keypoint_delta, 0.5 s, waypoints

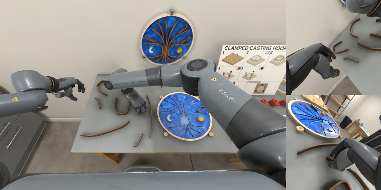R -18 586 334, 4 100 -5, 70 -7 -71, 16, tips 17 31 124, 25 63 125, 6 63 125, -13 40 66. L -334 474 353, 0 100 0, -24 0 -97, 38, tips 17 -20 124, 26 -74 125, 6 -74 125, -13 -40 67. Base. Camera 610, 0 81 59, 100 0 0

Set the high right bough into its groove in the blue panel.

R500500500510499489489501510t500509500i499492500m500492500r500500500 L500500500501500504499500495t500501500i500500500m500500500r500500500 B500500500
